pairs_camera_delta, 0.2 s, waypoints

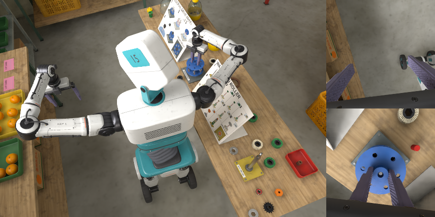R 221 -319 1580, 5 53 85, 80 48 -35, 36. L -546 -45 1322, 5 52 85, 96 -26 10, 128. Base. Camera 1313, -5 -52 -85

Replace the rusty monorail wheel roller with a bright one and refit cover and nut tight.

R: position x=+0 y=+5 z=+7 rotation rx=+0.1 ry=+0.3 rz=+0.4 grip=-11 | L: position x=+0 y=+0 z=+0 | base forward=+0 left=+0 turn_left=+0.0
